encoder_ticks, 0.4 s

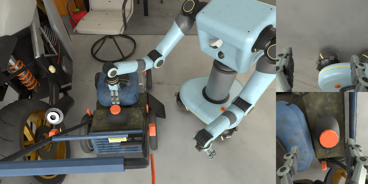R joints 63 6 71 5 -112 41, 666 -290 500, -1 0 -100, 68 73 -1, 89. L joints 29 0 92 0 -115 0, 442 241 338, -28 0 -96, 0 -100 0, 104. Torso joints 79. Camera 929 405 1378, -33 -55 -76, -80 60 -9
2762,2114,2852,2100,770,2513,89,2375,2049,3093,2051,738,2048,104,79

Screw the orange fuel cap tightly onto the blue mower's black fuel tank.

done
